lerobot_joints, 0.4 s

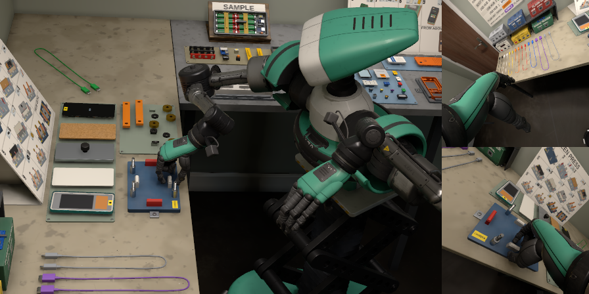R joints 71 46 -64 130 33 -110 90, 478 -142 24, 5 -2 -100, 90 -43 6, 12, tips 15 27 124, 15 64 125, 7 43 74, -10 41 65, -22 39 60. L joints 117 91 -60 127 95 -95 36, 399 327 258, 0 -1 -100, -100 1 0, 96, tips 15 12 123, 21 -106 124, 4 -106 125, -13 -107 122, -28 -104 102. Torso joints 172. Base. Camera 1198 1230 1247, -44 -69 -58, -88 47 10
{"right_j1.pos": 71.3, "right_j2.pos": 45.7, "right_j3.pos": -64.2, "right_j4.pos": 130.0, "right_j5.pos": 32.7, "right_j6.pos": -109.7, "right_j7.pos": 89.7, "right_grip.pos": 12, "right_thumb_x.pos": 14.9, "right_thumb_y.pos": 27.1, "right_thumb_z.pos": 124.1, "right_index_x.pos": 15.3, "right_index_y.pos": 63.9, "right_index_z.pos": 125.2, "right_middle_x.pos": 6.7, "right_middle_y.pos": 43.3, "right_middle_z.pos": 73.7, "right_ring_x.pos": -10.0, "right_ring_y.pos": 40.6, "right_ring_z.pos": 65.2, "right_little_x.pos": -21.5, "right_little_y.pos": 39.3, "right_little_z.pos": 59.6, "left_j1.pos": 116.7, "left_j2.pos": 91.0, "left_j3.pos": -60.4, "left_j4.pos": 126.6, "left_j5.pos": 95.1, "left_j6.pos": -94.7, "left_j7.pos": 36.1, "left_grip.pos": 100, "left_thumb_x.pos": 15.1, "left_thumb_y.pos": 12.0, "left_thumb_z.pos": 123.1, "left_index_x.pos": 21.1, "left_index_y.pos": -105.7, "left_index_z.pos": 124.2, "left_middle_x.pos": 4.0, "left_middle_y.pos": -106.2, "left_middle_z.pos": 125.3, "left_ring_x.pos": -12.5, "left_ring_y.pos": -106.9, "left_ring_z.pos": 121.6, "left_little_x.pos": -28.1, "left_little_y.pos": -104.4, "left_little_z.pos": 102.2, "t1.pos": 172.4, "forward.pos": 0.0, "left.pos": 0.0, "turn_left.pos": 0.0}

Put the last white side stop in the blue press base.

{"right_j1.pos": 71.8, "right_j2.pos": 45.4, "right_j3.pos": -63.6, "right_j4.pos": 130.1, "right_j5.pos": 33.4, "right_j6.pos": -110.4, "right_j7.pos": 89.4, "right_grip.pos": 11, "right_thumb_x.pos": 15.0, "right_thumb_y.pos": 26.3, "right_thumb_z.pos": 124.1, "right_index_x.pos": 15.3, "right_index_y.pos": 67.4, "right_index_z.pos": 125.1, "right_middle_x.pos": 6.6, "right_middle_y.pos": 42.5, "right_middle_z.pos": 73.3, "right_ring_x.pos": -10.0, "right_ring_y.pos": 39.8, "right_ring_z.pos": 66.0, "right_little_x.pos": -20.8, "right_little_y.pos": 39.2, "right_little_z.pos": 59.1, "left_j1.pos": 116.6, "left_j2.pos": 91.0, "left_j3.pos": -60.4, "left_j4.pos": 126.6, "left_j5.pos": 95.0, "left_j6.pos": -94.7, "left_j7.pos": 36.1, "left_grip.pos": 100, "left_thumb_x.pos": 15.1, "left_thumb_y.pos": 12.0, "left_thumb_z.pos": 123.1, "left_index_x.pos": 21.1, "left_index_y.pos": -105.7, "left_index_z.pos": 124.2, "left_middle_x.pos": 4.0, "left_middle_y.pos": -106.2, "left_middle_z.pos": 125.3, "left_ring_x.pos": -12.5, "left_ring_y.pos": -106.9, "left_ring_z.pos": 121.6, "left_little_x.pos": -28.1, "left_little_y.pos": -104.4, "left_little_z.pos": 102.2, "t1.pos": 172.4, "forward.pos": 0.0, "left.pos": -0.1, "turn_left.pos": 0.0}
